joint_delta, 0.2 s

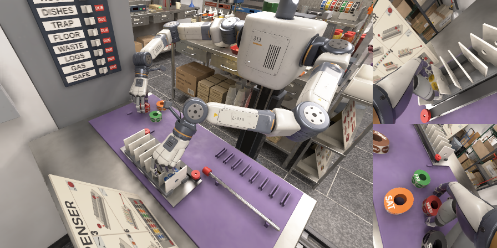R joints 60 73 -72 99 92 -45 -21, 540 -351 36, 0 0 -100, 77 64 0, 71, tips 15 4 124, 24 90 126, 6 90 126, -10 40 66, -22 39 59. L joints 71 12 -70 66 38 -73 52, 715 34 69, -1 0 -100, -100 1 1, 34, tips 15 -13 125, 15 -80 125, 6 -45 63, -10 -43 56, -22 -42 50. Torso joints 720. Base. Camera 930 323 568, -55 -53 -65, -71 70 4

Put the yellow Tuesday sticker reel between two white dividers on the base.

R500500500500500500500491t500504500i500496500m500496500r500500500l500500500 L500500500500500500500501t500502500i500498500m500500500r500500500l501500501 B500500500
